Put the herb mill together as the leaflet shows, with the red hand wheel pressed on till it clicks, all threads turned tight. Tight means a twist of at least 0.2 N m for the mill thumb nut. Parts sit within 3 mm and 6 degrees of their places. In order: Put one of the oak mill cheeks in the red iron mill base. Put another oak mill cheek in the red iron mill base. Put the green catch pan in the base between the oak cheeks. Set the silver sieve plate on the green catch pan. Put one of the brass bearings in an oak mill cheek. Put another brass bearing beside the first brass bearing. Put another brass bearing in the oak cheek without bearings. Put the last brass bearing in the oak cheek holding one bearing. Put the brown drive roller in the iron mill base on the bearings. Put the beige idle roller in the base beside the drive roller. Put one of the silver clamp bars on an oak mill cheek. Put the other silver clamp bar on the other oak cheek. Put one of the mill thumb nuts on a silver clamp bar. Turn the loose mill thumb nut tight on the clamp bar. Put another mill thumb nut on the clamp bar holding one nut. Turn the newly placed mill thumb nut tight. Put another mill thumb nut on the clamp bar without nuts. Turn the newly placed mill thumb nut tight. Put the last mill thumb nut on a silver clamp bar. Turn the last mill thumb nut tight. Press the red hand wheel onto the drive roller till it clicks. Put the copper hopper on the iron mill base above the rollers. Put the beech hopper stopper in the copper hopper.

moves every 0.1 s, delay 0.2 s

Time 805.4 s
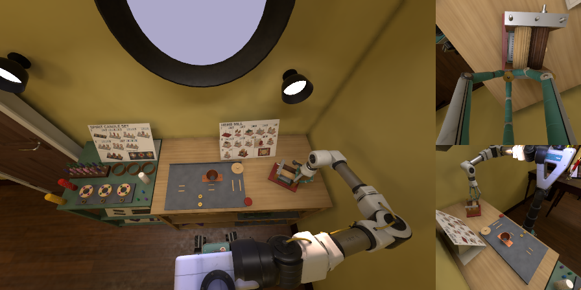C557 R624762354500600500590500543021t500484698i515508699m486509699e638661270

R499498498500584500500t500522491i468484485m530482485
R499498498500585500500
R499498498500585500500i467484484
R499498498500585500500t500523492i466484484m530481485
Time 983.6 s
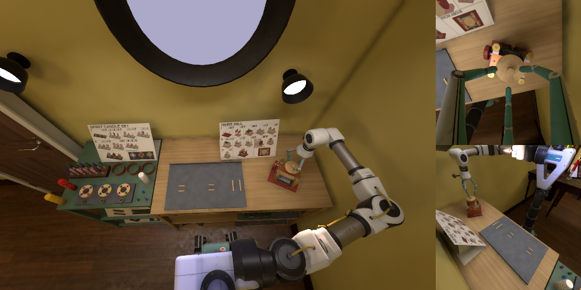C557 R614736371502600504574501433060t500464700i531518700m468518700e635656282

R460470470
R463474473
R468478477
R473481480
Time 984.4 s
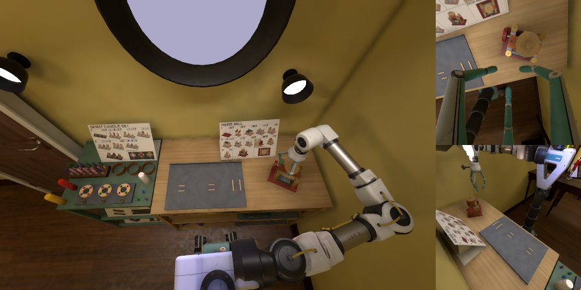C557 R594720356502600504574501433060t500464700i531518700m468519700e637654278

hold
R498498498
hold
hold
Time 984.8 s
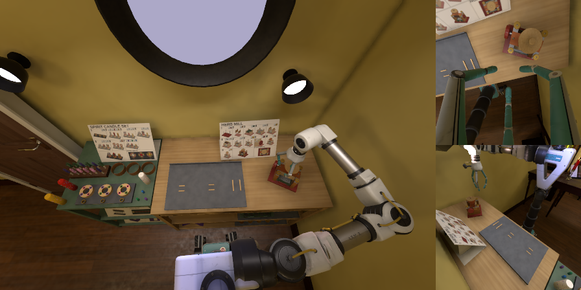C557 R591718355502600504574501433060t500464700i531518700m468519700e637653278

hold
hold
R499499499
hold
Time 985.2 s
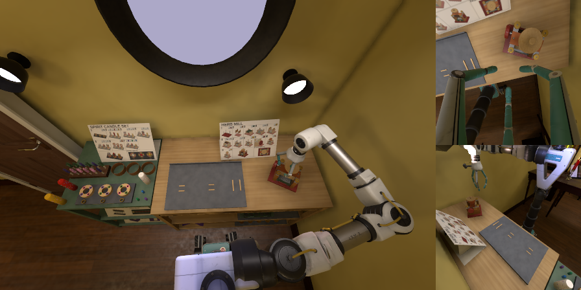C557 R591718355502600503574501433060t500464700i531518700m468519700e637653278

hold
hold
hold
hold
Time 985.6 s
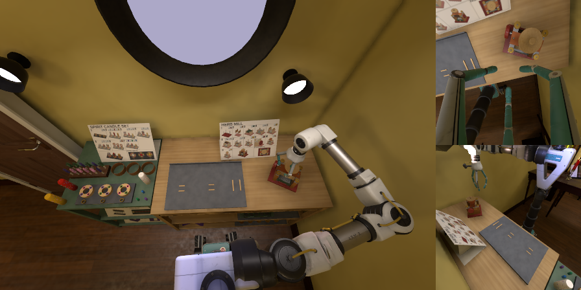C557 R591718355502600503574501433060t500464700i531518700m468519700e637653278

done
